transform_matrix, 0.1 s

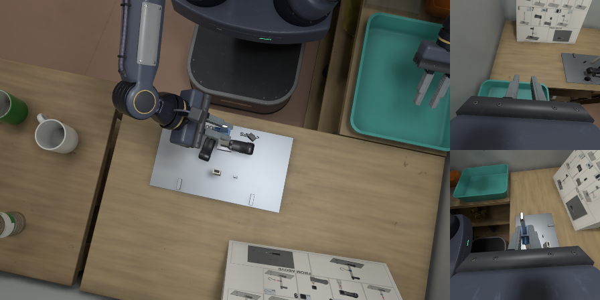R 513 12 240, 0 75 -67, 100 -1 0, 14. L 353 431 236, 77 0 -64, -1 -100 -1, 24. Base. Camera 658 45 1104, -12 -3 -99, -21 98 0
right matrix: 0.004 1.000 0.004 0.513 0.666 -0.005 0.746 0.012 0.746 0.000 -0.666 0.240; gripper: 0.014
left matrix: 0.643 -0.006 0.766 0.353 -0.008 -1.000 -0.001 0.431 0.766 -0.005 -0.643 0.236; gripper: 0.024
base: 0.000 0.000 0.000

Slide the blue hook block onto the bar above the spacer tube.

right matrix: 0.004 1.000 0.005 0.512 0.668 -0.006 0.744 0.011 0.744 0.001 -0.668 0.200; gripper: 0.000
left matrix: 0.642 -0.006 0.766 0.353 -0.007 -1.000 -0.001 0.431 0.766 -0.005 -0.642 0.236
